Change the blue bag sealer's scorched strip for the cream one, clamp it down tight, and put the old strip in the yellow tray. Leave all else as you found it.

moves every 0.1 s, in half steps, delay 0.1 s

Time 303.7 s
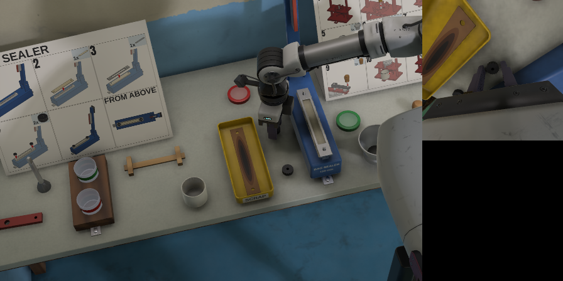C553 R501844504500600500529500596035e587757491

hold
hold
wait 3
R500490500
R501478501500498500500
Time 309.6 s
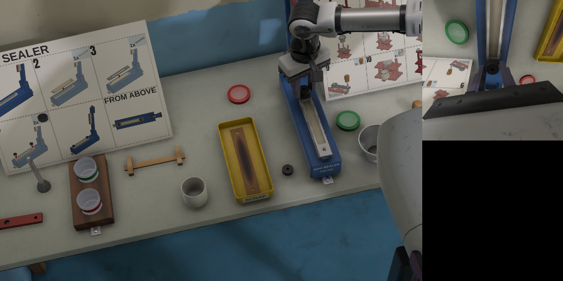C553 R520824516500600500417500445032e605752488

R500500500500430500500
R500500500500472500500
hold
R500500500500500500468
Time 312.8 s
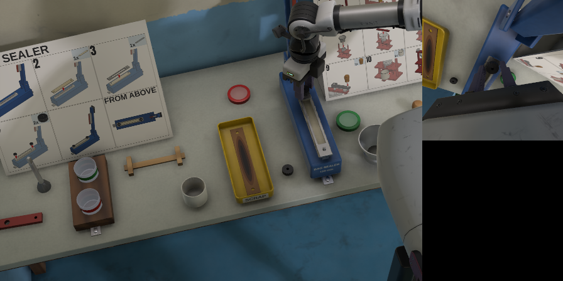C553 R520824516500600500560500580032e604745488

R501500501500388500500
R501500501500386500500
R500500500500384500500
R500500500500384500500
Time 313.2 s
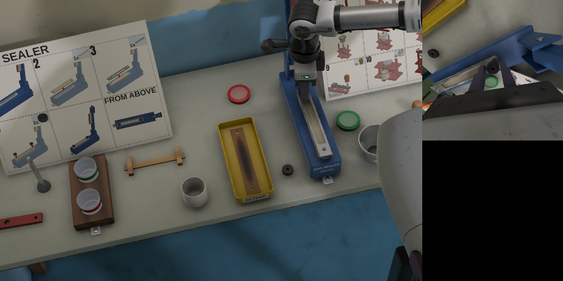C553 R520824516500600500482500598032e605748488

R500500500500384500500
R500500500500384500500
R500500500500384500500
R500500500501384501500
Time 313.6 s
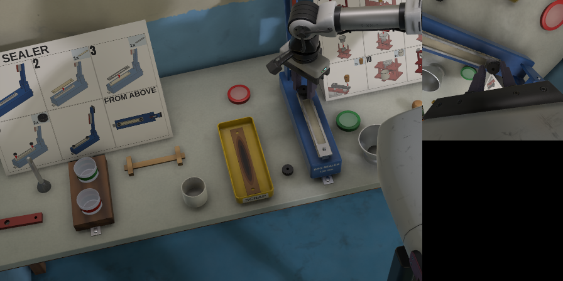C553 R520824516500600499415500553032e605750488

R500500500503384500500
R500500500501384499500
R500500500501384499500
R499500501500384500500
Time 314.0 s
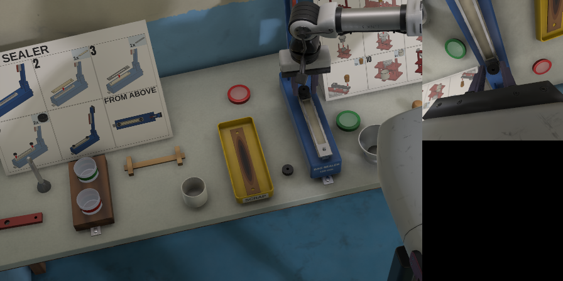C553 R520824516500600500401500483032e606751488

R500500500500384500500
R500500500500390500500
R500502500501430499500
R500500500501472499500
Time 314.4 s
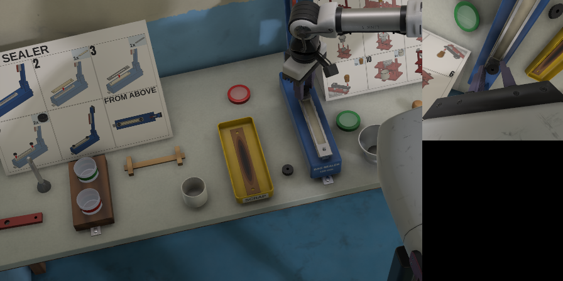C553 R520824516500600500451500413032e606753488

hold
R500500500500500500468
hold
hold
hold
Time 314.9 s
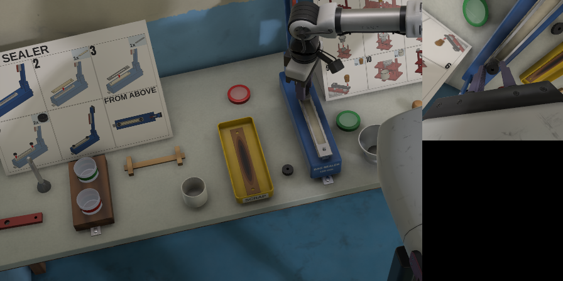C553 R520824516500600500456500410032e606753488

hold
hold
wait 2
R499500499499546501500
R499500499499594501500
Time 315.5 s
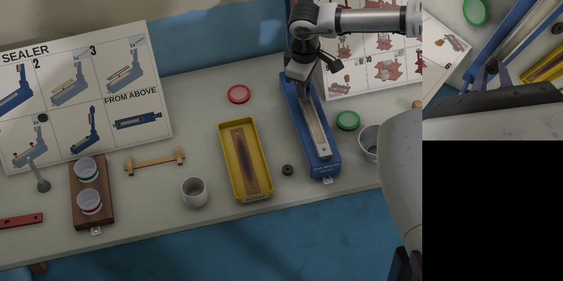C553 R520824516500600500456500410024e606753488

R500500500499616501500
R500500500499616501500
R500500500499616501500
R500500500499616501500
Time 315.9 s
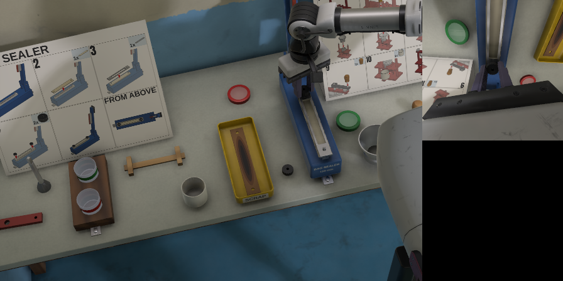C553 R520824516501600500404501473024e605751488

R500500500499616501500
R500500500499616501500
R500500500500616503500
R501500499500616503500
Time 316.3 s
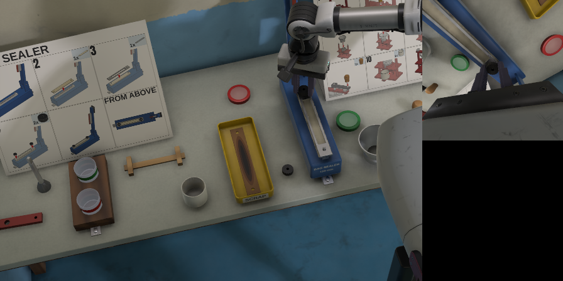C553 R520824516501600500410501544024e604750488

R501500499499616501500
R501500499500616500500
R501500499500616500500e501496499
R501500499500616500500
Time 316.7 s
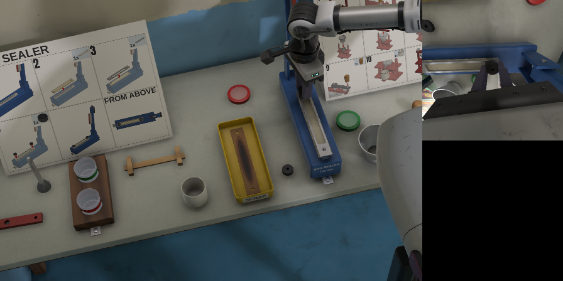C553 R520824517500600500482500598024e604747488

R501500499500618500500
R503500497500610500510
R503500497500570500508
hold
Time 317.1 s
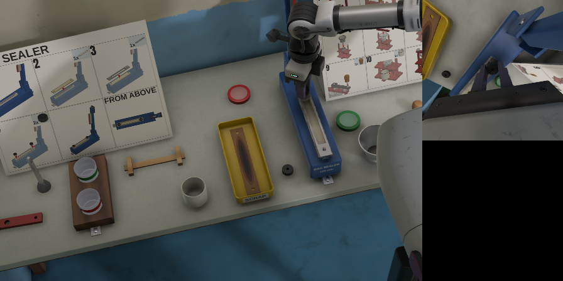C553 R520824517500600500551500586024e604746488

R502500496500504500500
hold
hold
R499500501500492500500
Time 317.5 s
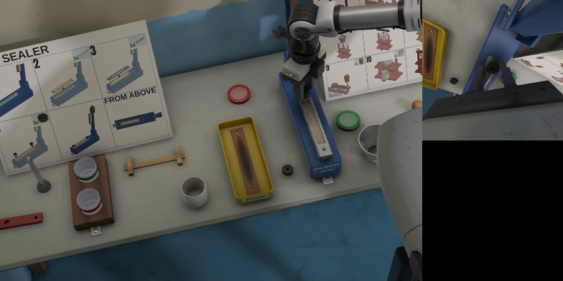C553 R520824516500600500561500579032e604745488

R499500501500454500500
R500500500500410500500
R500500500500388500500
R501500501500384500500
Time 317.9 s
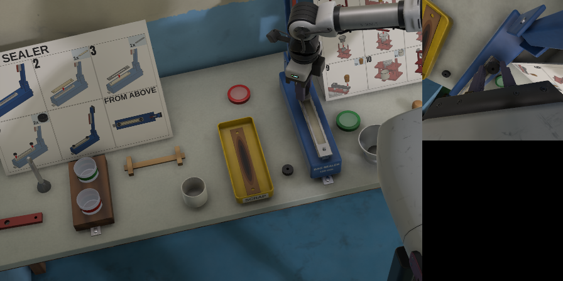C553 R520824516500600500533500594032e604747488

R501500501501384499500
R500500500501384499500
R499500499500384500500
R500500500500384500500
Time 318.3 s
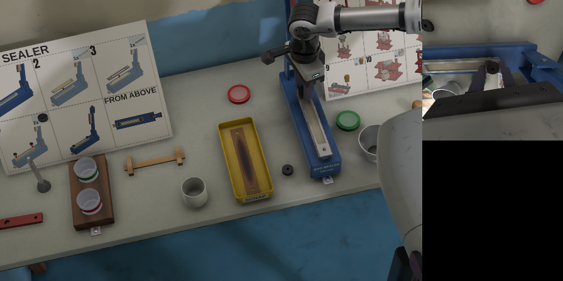C553 R520824516500600500444500583032e605750488

R501500501500384500500
R500500500501384499500
R500500500501384499500
R500500500500384500500
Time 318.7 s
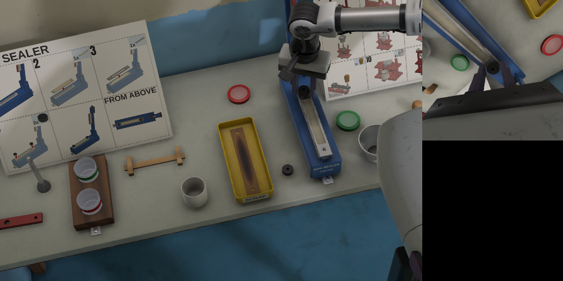C553 R520824516500600500401500514032e605751488

R500500500500384500500
R500500500500384500500
R500500500501384499500
R500500500501392499500
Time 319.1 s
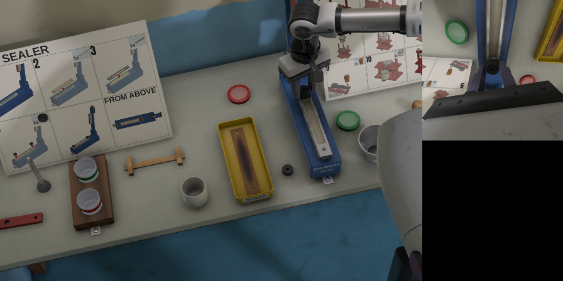C553 R520824516500600500417500444032e606753488

R500500500500430500500
R500500500500472500500
hold
R500500500500500500468
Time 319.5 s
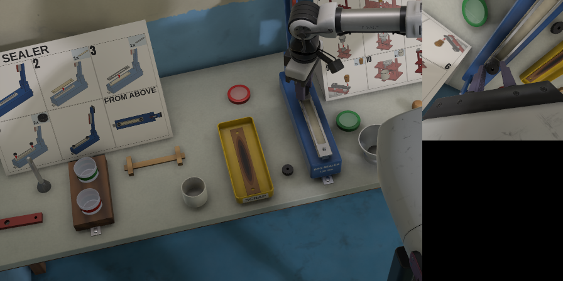C553 R520824516500600500456500410032e606753488

hold
hold
hold
R499500499500508500500
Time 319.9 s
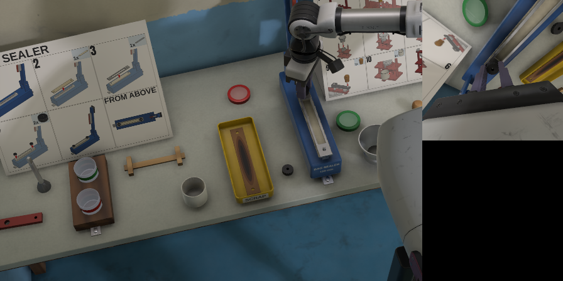C553 R520824516500600500456500410025e606753488

R499500499500546500500
R499500499500588500500
R500500500500612500500
R500500500499616501500
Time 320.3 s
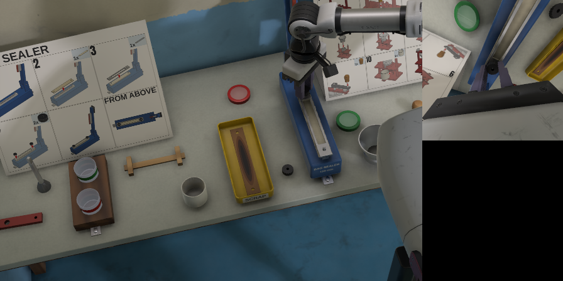C553 R520824516500600500430500429025e606753488

R500500500499616501500
R500500500499616501500
R500500500499616501500
R500500500499616501500
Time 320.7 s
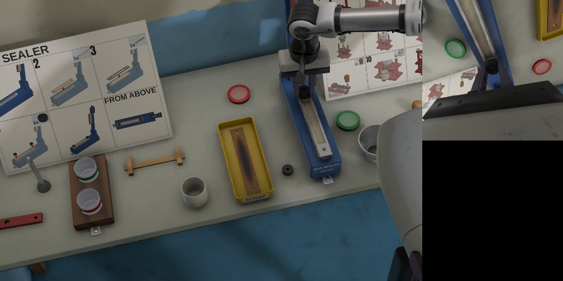C553 R520824516500600500401500514025e605750488

R500502500499616501500
R501502499499616501500
R501500499500618500500
R501500499500618500500e500498500
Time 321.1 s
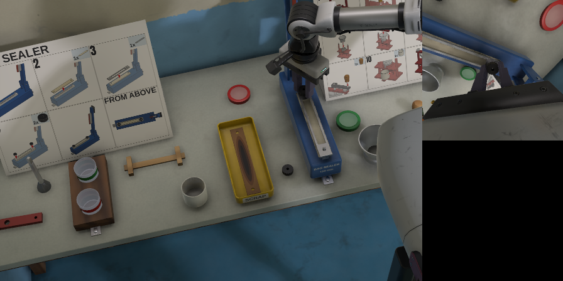C553 R520824516500600500435500576025e604749488

R501500499499616501500
R501500499499616501500
R501502499500616500500
R501502499500608500510
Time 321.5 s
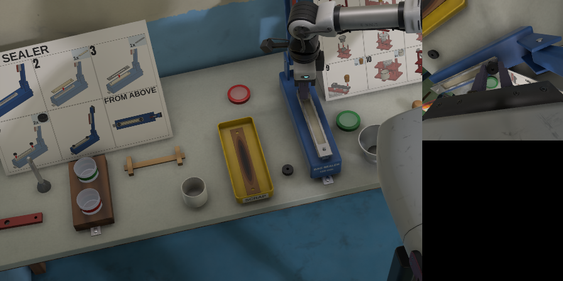C553 R520824517500600500513500599025e604748488

R503502497500570500507
hold
hold
hold
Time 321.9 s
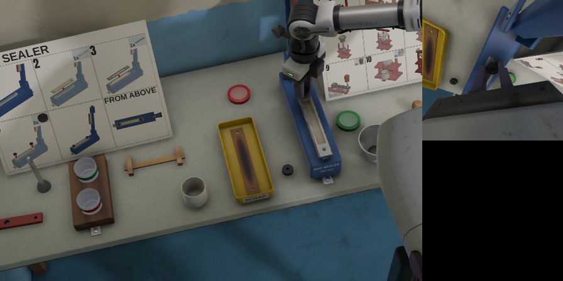C553 R520824517500600501561500579025e604746488

R500498500500500500500
R499498501500492500500
R499500501500454500500
R500500500500412500500
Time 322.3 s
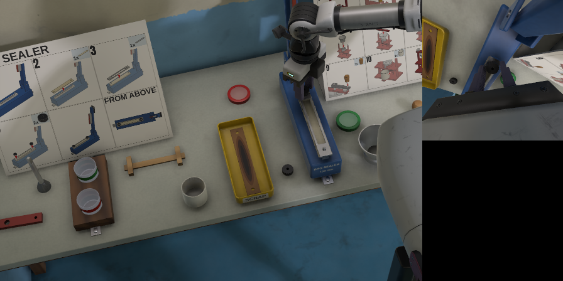C553 R520824516500600500557500582032e604746488

R500500500500388500500
R500500500500384500500
R500500500500384500500
R500500500500384500500
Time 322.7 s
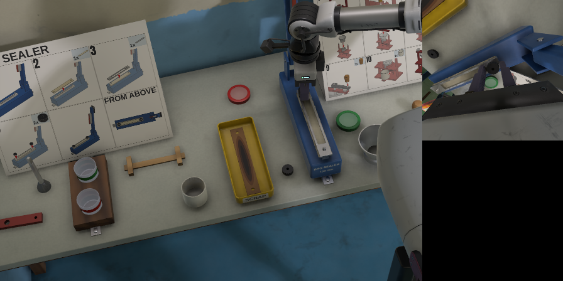C553 R520824516500600500492500600032e605748488

R500500500501384499500
R500500500501384499500
R500500500500384500500
R500502500500384500500
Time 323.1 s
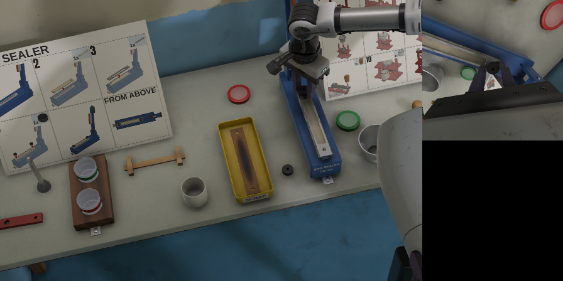C553 R520824516500600500421500561032e605750488

R500500500500384500500
R500500500500384500500
R500500500501384499500
R500500500501384499500
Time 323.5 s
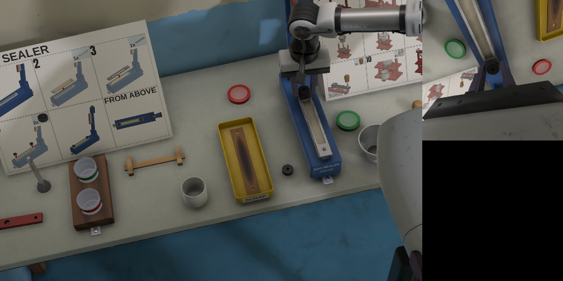C553 R520824516500600500401500483032e605752488

R500500500500384500500
R500500500500392500500
R500500500500430500500
R500500500500472500500
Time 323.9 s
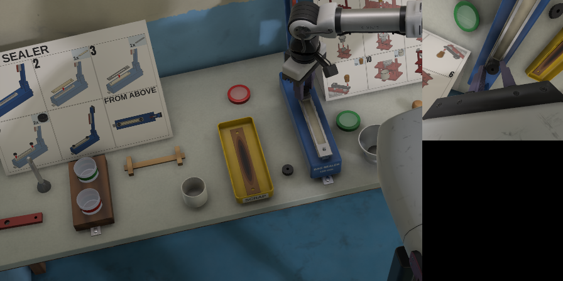C553 R520824516500600500445500417032e606753488

hold
R500500500500500500468
hold
hold
hold
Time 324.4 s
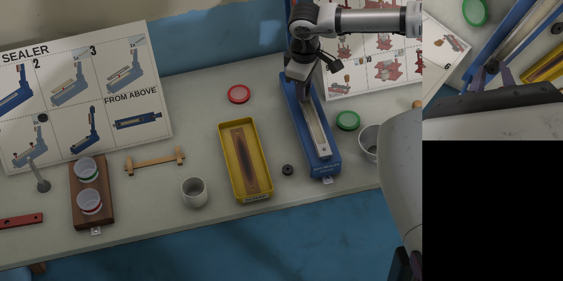C553 R520824516500600500456500410032e606754488

hold
hold
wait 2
R500500500500546500500
R500500500500592500500
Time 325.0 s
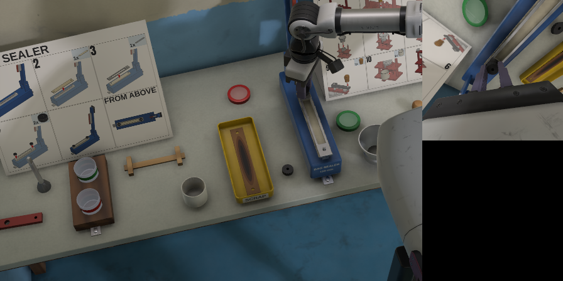C553 R520824516500600500453500411024e606753488

R500500500500614500500
R500500500500616500500
R500500500500618500500
R500500500499616501500
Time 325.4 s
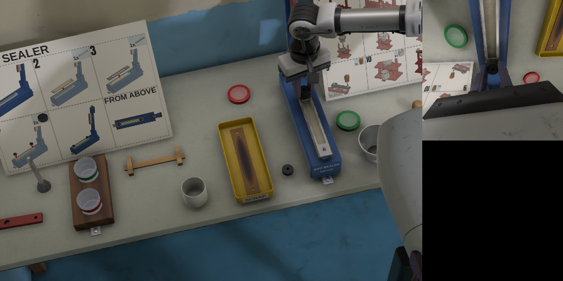C553 R520824516500600500401500483024e605751488

R500500500499616501500
R500500500499616501500
R501500499500616500500
R501500499500616500500
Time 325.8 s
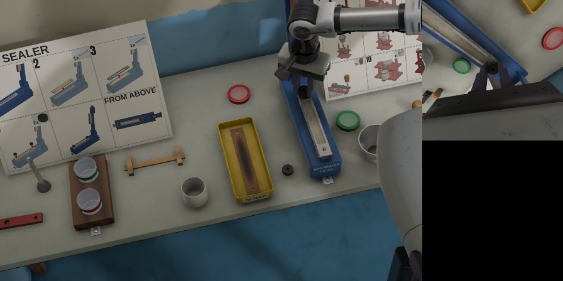C553 R520824516500600500415500553024e605750488

R501500499500616500500
R501500499500616500500
R501500499499618501500e500498500
R501500499499618501500
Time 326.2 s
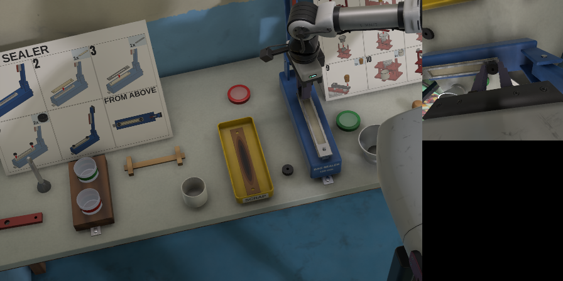C553 R520824517500600500482500598024e604748488

R501500499500616500500
R501500499499608499510
R503500497497570500508
R503500497500528500500
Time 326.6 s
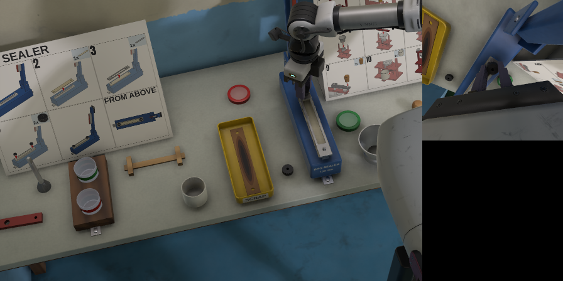C553 R520824517500600500559500580024e604746488

hold
R500500500500492500500
R499500501499452501500
R499500499500410500500
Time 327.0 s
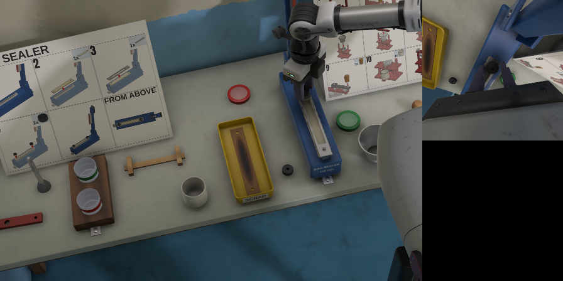C553 R520824516500600500557500582032e604746488

R500500500500388500500
R500500500501384499500
R500500500500384500500
R500500500500384500500
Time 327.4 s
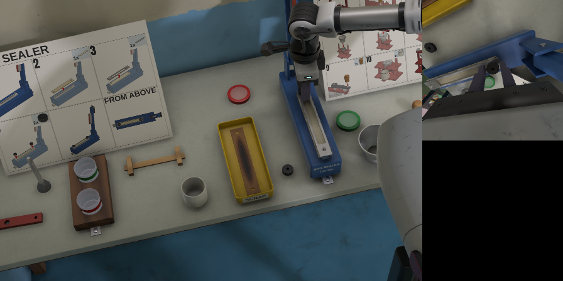C553 R520824516500600500482500598032e605748488

R500500500500384500500
R500500500501384499500
R500500500501384499500
R500500500500384500500
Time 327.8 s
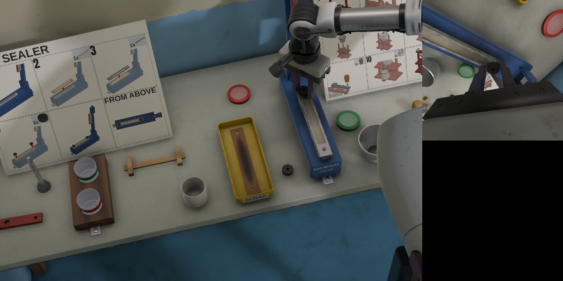C553 R520824516500600500410500544032e605751488

R500500500500384500500
R500500500500384500500
R500500500500384500500
R500500500501384499500
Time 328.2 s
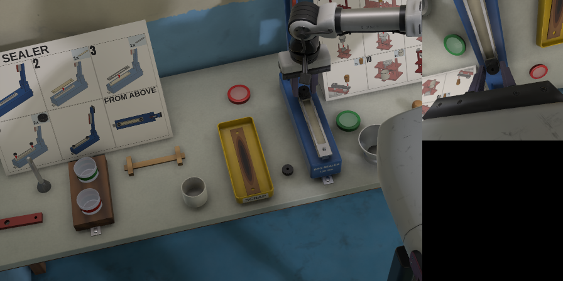C553 R520824516500600500404500473032e605752488

R500500500501384499500
R500500500500392500500
R500502500500430500500
R500502500500472500500
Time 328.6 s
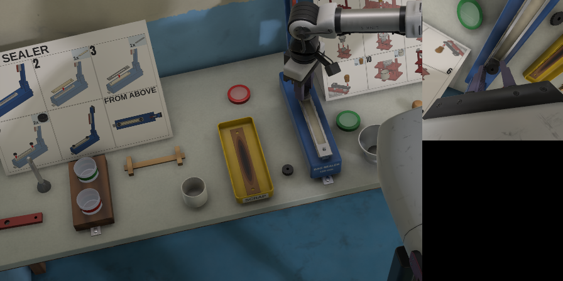C553 R520824516500600500451500413032e606753488

R500500500
R500498500500500500468
hold
R500500500
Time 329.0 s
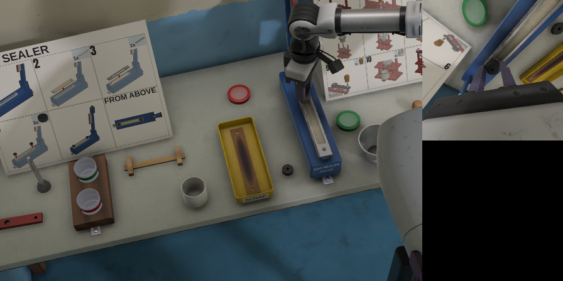C553 R520824516500600500456500410032e606753488

hold
hold
hold
R500500500500508500500
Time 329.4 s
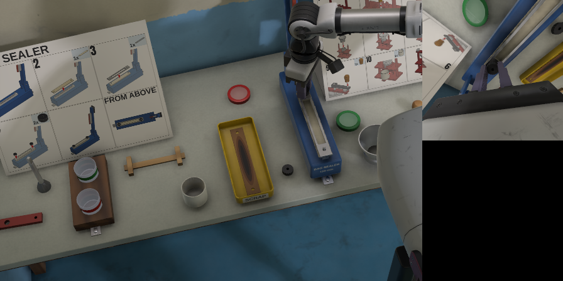C553 R520824516500600500456500410023e606753488

R500500500500548500500
R499500499500590500500
R500502500500610500500
R500502500499614501500
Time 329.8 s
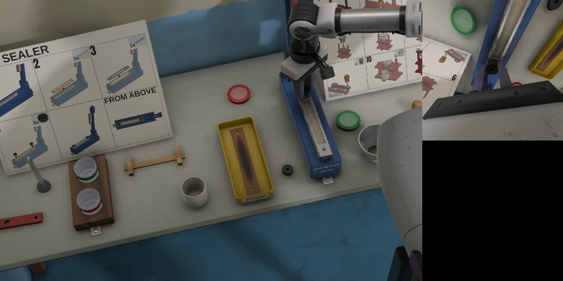C553 R520824516500600500423500436023e605753488

R500500500499616501500
R500500500499616501500
R500500500499616501500
R500500500499616501500
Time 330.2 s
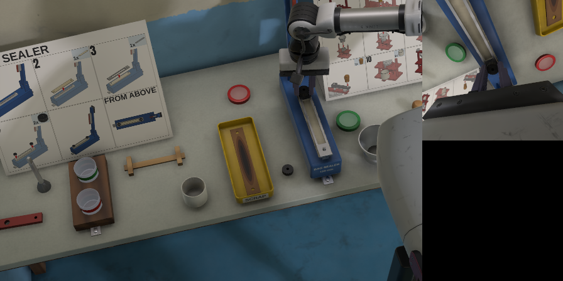C553 R520824516500600500401500514023e605751488

R500502500499618501500e500500500
R501502499499618501500
R501500499500616500500
R501500499500616500500
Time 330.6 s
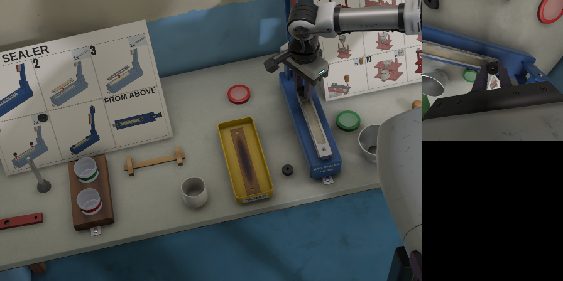C553 R520824516500600500453500588023e605749488

R501500499500616500500
R501502499500616500500
R501502499500616500500
R501502499500608500510
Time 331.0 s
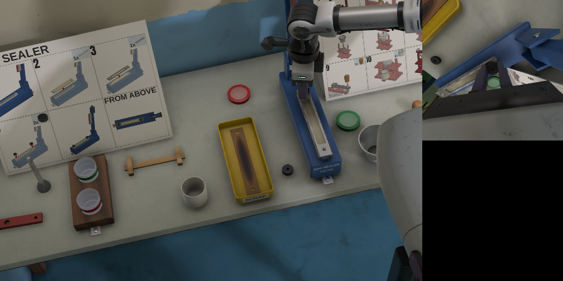C553 R520824517500600500524500597023e604748488

R503502497500570500509
R503500497500528500500
hold
R500498500500492500500
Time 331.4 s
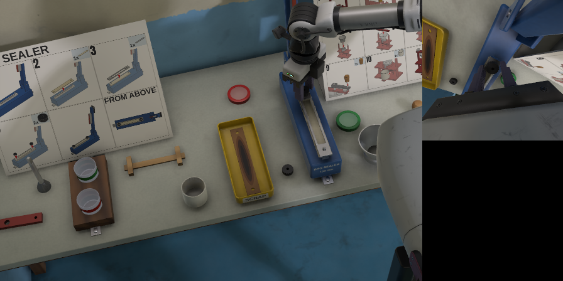C553 R520824516500600500561500579033e604746488

R497500500500454500500
R497500500500410500500
R500500500500388500500
R501500501500384500500
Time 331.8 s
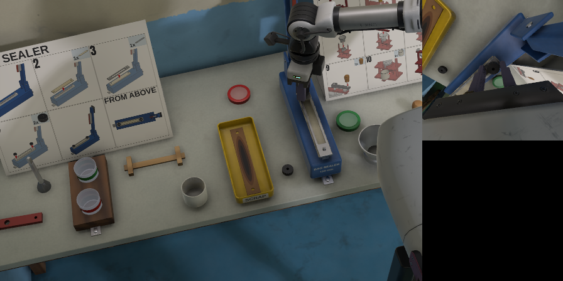C553 R520824516500600500513500599032e604748488

R500502500500384500500
R500502500500384500500
R500500500500384500500
R501498501500384500500
